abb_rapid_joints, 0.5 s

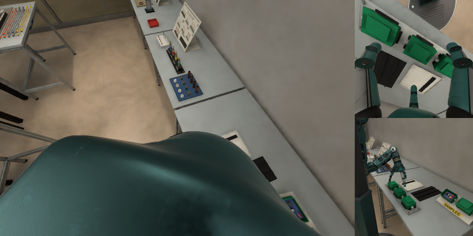R joints 44 -11 131 -47 -111 -109, 183 -210 153, 0 -6 -100, 71 70 -4, 148, tips 0 -85 152, 73 42 153, -73 42 153. Torso joints 836. Base. Camera 85 26 859, 39 19 -90, 43 -90 0
MoveAbsJ [43.5,-10.9,131.3,-46.5,-111.5,-108.8], vmax, fine, tool0;
g_MoveTo 147.8;
Set_thumb [0.0,-84.5,152.5];
Set_index [73.3,42.3,152.7];
Set_middle [-73.0,42.2,152.6];
Set_torso [835.5];
Set_base [0.0,0.0,0.0];

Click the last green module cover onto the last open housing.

Stop;
